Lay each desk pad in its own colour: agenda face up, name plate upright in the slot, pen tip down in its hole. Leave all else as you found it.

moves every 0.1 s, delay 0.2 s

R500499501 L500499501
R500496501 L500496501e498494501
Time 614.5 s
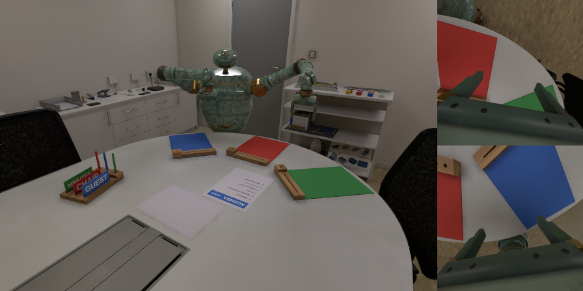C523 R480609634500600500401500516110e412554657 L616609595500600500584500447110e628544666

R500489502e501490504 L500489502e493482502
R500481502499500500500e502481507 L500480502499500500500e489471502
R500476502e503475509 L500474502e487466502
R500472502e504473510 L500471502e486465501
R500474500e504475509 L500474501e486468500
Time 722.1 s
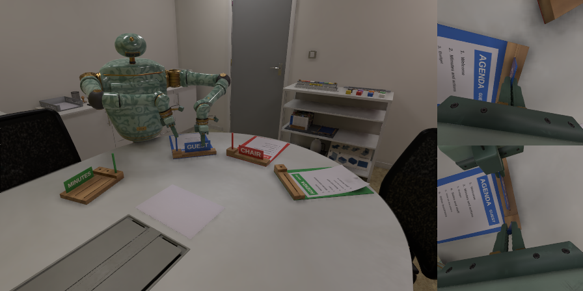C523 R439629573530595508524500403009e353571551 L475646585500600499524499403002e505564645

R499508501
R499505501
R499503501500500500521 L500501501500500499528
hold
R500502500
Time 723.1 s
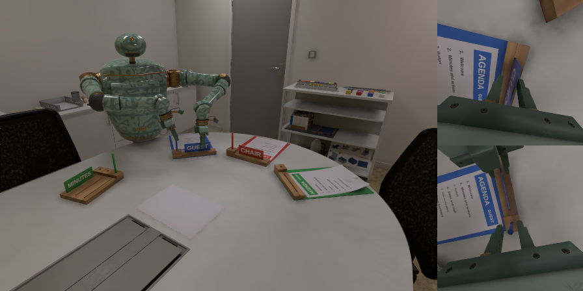C523 R439630573530595508524500403030e353572551 L475645585500600500524500403030e505564645

R497462491500503501500 L499457500
R494468473500508501500 L499449497501496500500
R491481456500512501500 L500448493501491500500
R490492449500514501500 L501465483501482500500
R491499453500513501500 L501485474500474500500
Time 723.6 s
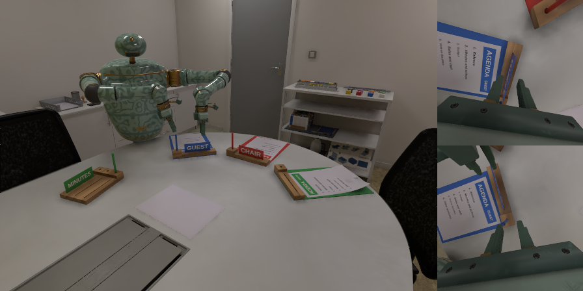C523 R437615561530595504513500401030e349562548 L475622583500600500530500405030e505555648

R493502464500510500500 L502496470500470500500e493489473
R495501477499507500500 L502499470500468501500e491488472
R497500489499504500500 L502500470500468501500e491493474
L502501471499469500500e490495474
L502501470499469500500
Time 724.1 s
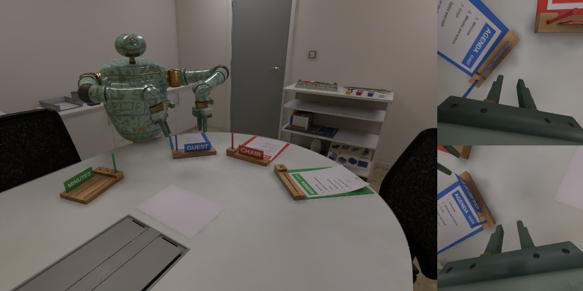C523 R433615544530595499496500400030e345562546 L476618567500600501576501435030e501550634

L502500470499469500500
L501500474500472500500
L501500478500476500500
L501500484499482500500
L501500489499488500500
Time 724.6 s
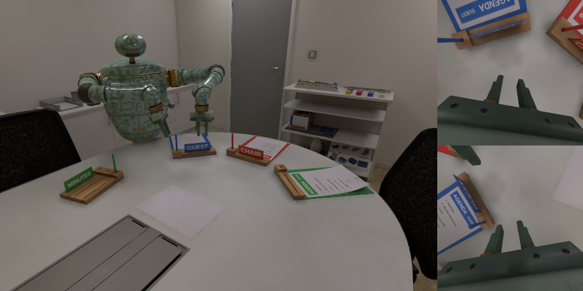C523 R433615544530595499496500400030e345562546 L477619552500600501599500485030e494548620

hold
hold
hold
hold
B500499499
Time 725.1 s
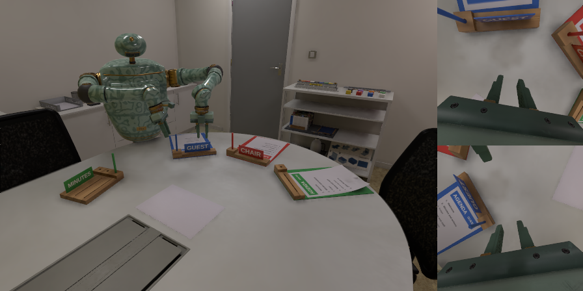C523 R433615544530595499496500400030e345562546 L477619549500600500600500495030e493548618

B502493489
L499499500 B504482472
B505473457
B505470454
B504476462
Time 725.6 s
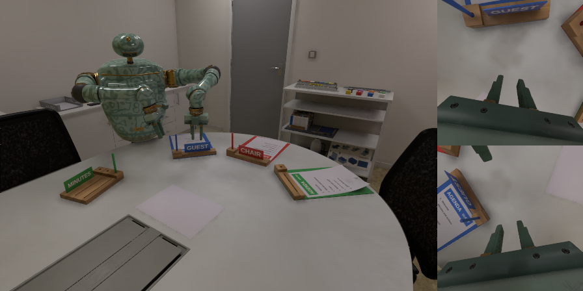C523 R418615536529596496488500401030e331562544 L463619537499600500599501487030e483548605

B502487479
B503495490
B506493486
B511488474
B514483465
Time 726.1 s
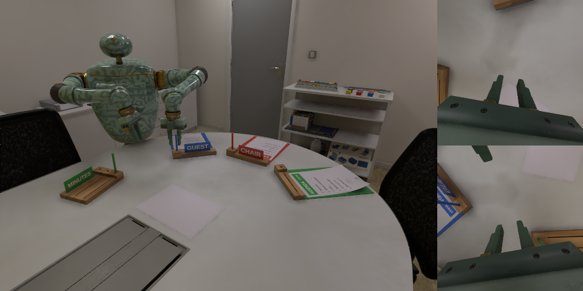C523 R401615527529596494479500402030e313562543 L445619524499600500598501479030e471548589

B515481462
B514483466
B511487474
B506493486
hold
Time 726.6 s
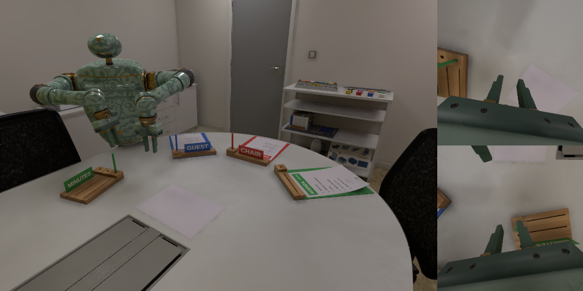C523 R376615512528595490467500406030e292562540 L419619504500600500594500466030e454548566

hold
hold
hold
hold
hold
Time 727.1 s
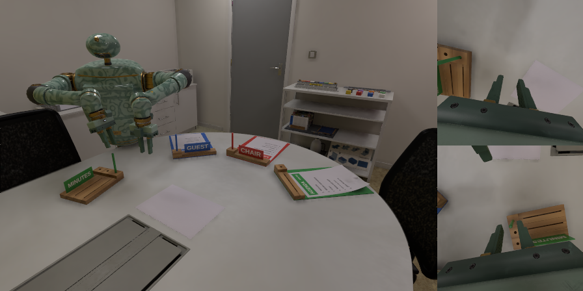C523 R374615512528595490466500406030e291562540 L418619504500600500594500466030e453548565

R500500501
R500506502
R499513503
R499518504
R499521503
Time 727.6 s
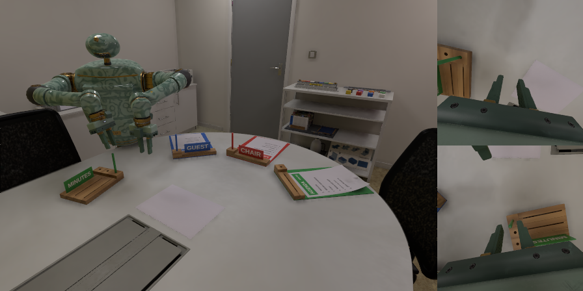C523 R374618513528595490466500406030e291563540 L418619504500600500594500466030e453548565

R500522502
R500521501
R500518501
R500514501500501500500
R500508501
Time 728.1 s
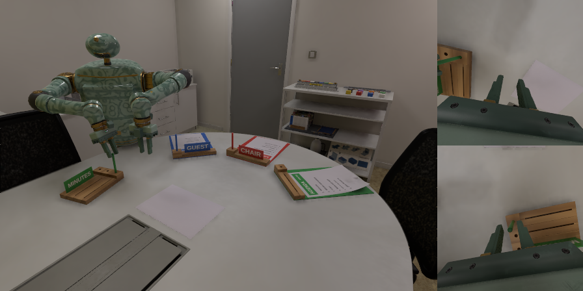C523 R374630513528595490466500406030e291570540 L418619504500600500594500466030e453548565

R500502501500500500470
hold
hold
hold
R500498501
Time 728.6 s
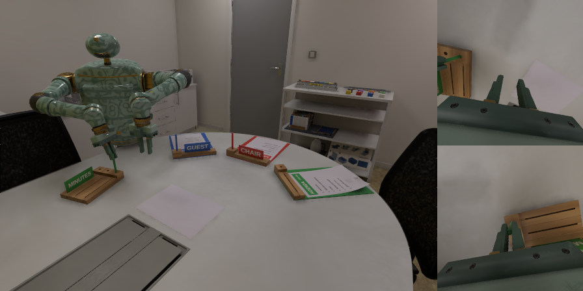C523 R374632513528596490466500406009e291572541 L418619504500600500594500466030e453548565

R500491501
R500483501
R499477501
R499473501 L498499501
R500466500 L491499500
R499457500 L480499499
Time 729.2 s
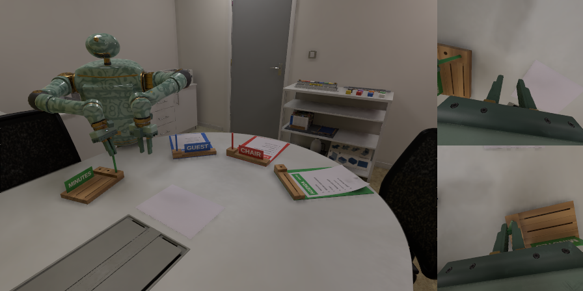C523 R374624514528595490466500406009e290566540 L418619504500600500594500466030e453548565

R495447500 L466500499
R487444500 L453500499
R468457498 L443499498
R448475496 L437499497
R437489495 L433500497
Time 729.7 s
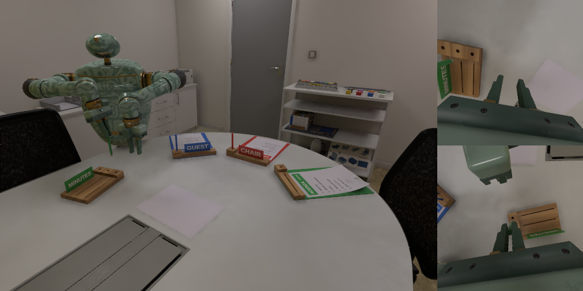C523 R370598513528595489466500406009e284551540 L401619503500600500594500466030e442546557

R434497496 L433499497e451498482
R434500496500500501500 L435499498e447497485
R434501496 L436499498
R433502496 L441499498
R434502496 L449499498
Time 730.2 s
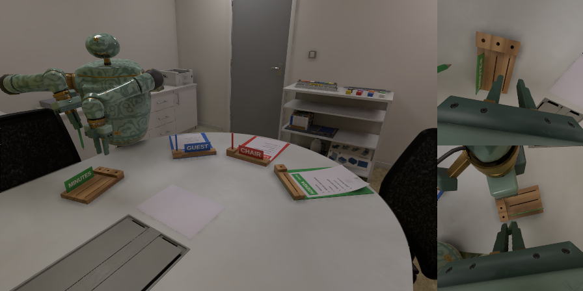C523 R336594511528595489465500406009e253552546 L365619501501600500594500466030e413546548

R439501496 L462500498
R448501497 L475499499499500501500
R461501498 L489499500
R474501499
R487501500500500501500 L501500500
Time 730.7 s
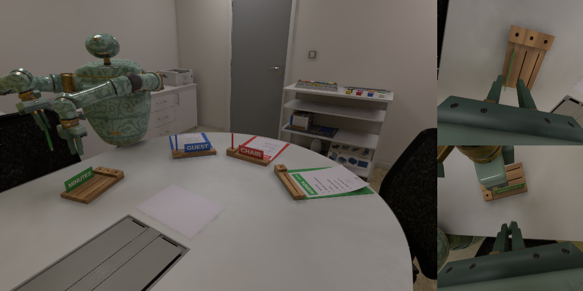C523 R304594510528595490465500406009e232555559 L343619500500600500594500466030e397550547

R496500500
hold
hold
L501506502
L502515503
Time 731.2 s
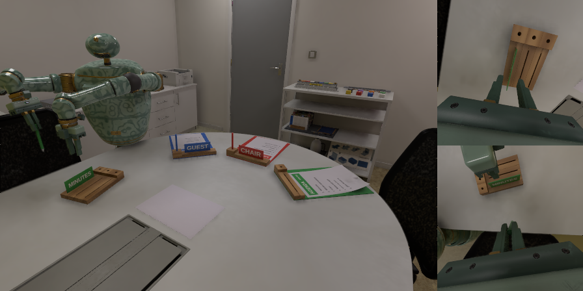C523 R299594510528596490466500406009e230556560 L343619500500600500594500466030e397550547

L504527505
L506535506
L505535505
L504531505e501514499
L502527503
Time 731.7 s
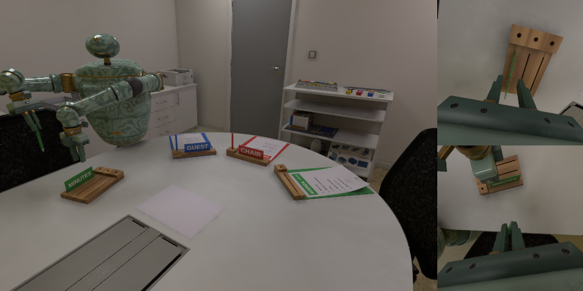C523 R299594510528596490466500406009e230556560 L345632502500600500594500466030e399557546

L501523502
L501520501
L500517500
L500509500
L500502501
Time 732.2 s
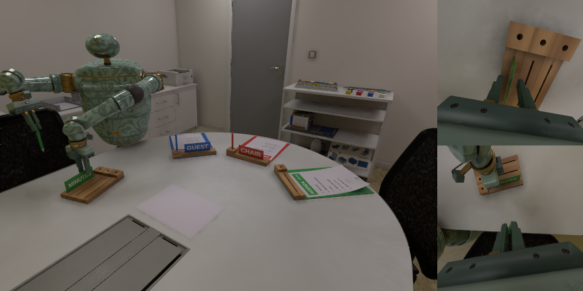C523 R299594510528596490466500406009e230556560 L346646503500600500594500466030e398565546

hold
hold
L500499500500500500470
hold
hold
